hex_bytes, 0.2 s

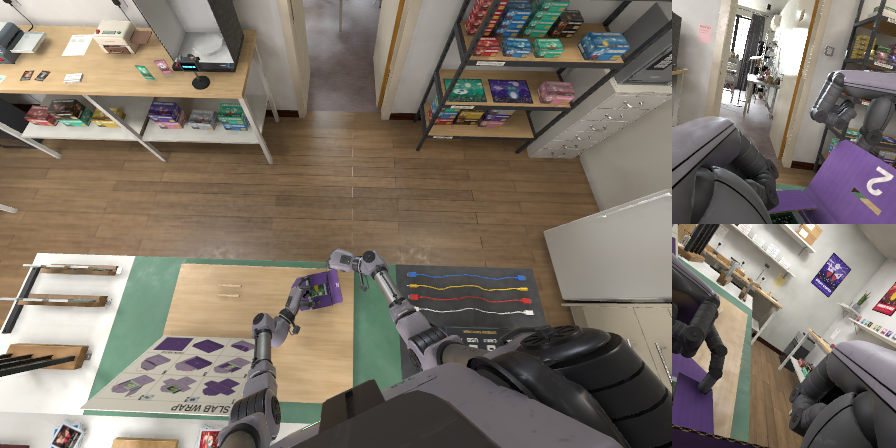R -26 948 151, -40 91 11, -88 -42 23, 8, tips 16 18 108, 22 42 64, 5 40 64, -11 38 59, -27 36 54. L -82 975 46, 76 59 27, 16 24 -96, 24, tips 16 -2 125, 22 -42 64, 5 -40 63, -15 -94 120, -27 -36 54. Base. Camera 1026, 0 94 33, 100 0 0

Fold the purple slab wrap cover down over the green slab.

800800800800800800EAB800800800800800800800800800800800800800800800800800800800800800BF48037E47FA8008008008008008008007CF7F4800800800800800800
